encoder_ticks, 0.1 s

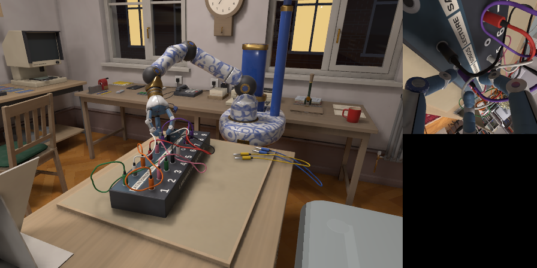R joints 81 58 71 93 -20 43 -59, 588 -204 123, 53 42 -73, 57 46 68, 35, tips 0 -31 148, 19 13 146, -20 10 146. Torso joints 506. Base. Camera 1405 236 478, -88 -31 -36, -33 94 1
2972,2709,2859,3101,1822,2537,1380,35,0,-31,148,19,13,146,-20,10,146,506,0,0,2048

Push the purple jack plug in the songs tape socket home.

2972,2707,2861,3098,1824,2540,1381,33,0,-28,147,20,13,146,-20,11,147,506,0,0,2048
